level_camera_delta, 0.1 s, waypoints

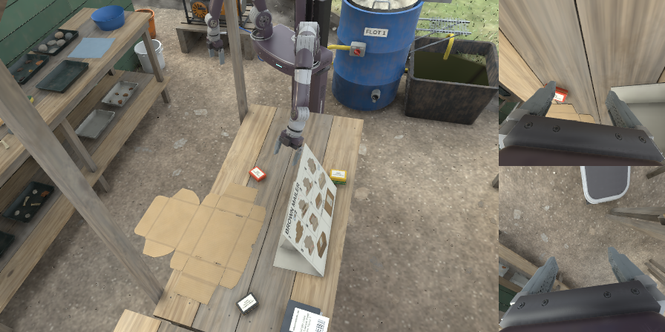R -278 1123 1773, -3 100 -2, 61 1 -79, 94. L 67 1207 1065, -29 92 -25, 75 6 -65, 94. Base. Camera 1288, -6 76 65, 100 8 0

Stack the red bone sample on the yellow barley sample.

R500500500 L423498490491521503500 B500500500
